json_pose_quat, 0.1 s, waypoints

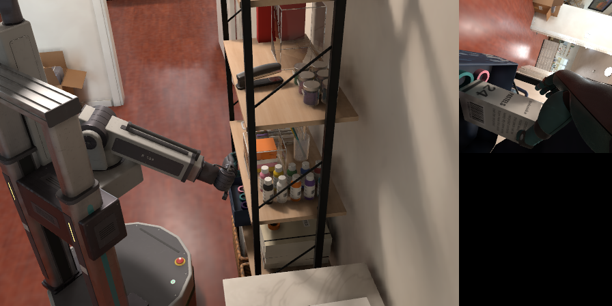R 486 -300 173, 88 -20 -43, 24 97 2, 85, tips 15 -3 122, 21 97 121, 4 97 123, -12 98 120, -28 97 101. Camera -773 -1304 1396, 62 53 -58, 62 -78 -4
{"arm": {"position": [0.486, -0.300, 0.173], "rotation": [0.530, 0.107, 0.840, -0.054], "gripper": 0.085, "thumb": [0.015, -0.003, 0.122], "index": [0.021, 0.097, 0.121], "middle": [0.004, 0.097, 0.123], "ring": [-0.012, 0.098, 0.120], "little": [-0.028, 0.097, 0.101]}}

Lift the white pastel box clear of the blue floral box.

{"arm": {"position": [0.490, -0.301, 0.171], "gripper": 0.084, "thumb": [0.015, -0.002, 0.122], "index": [0.021, 0.095, 0.122], "middle": [0.004, 0.096, 0.123], "ring": [-0.012, 0.097, 0.120], "little": [-0.028, 0.095, 0.102]}}
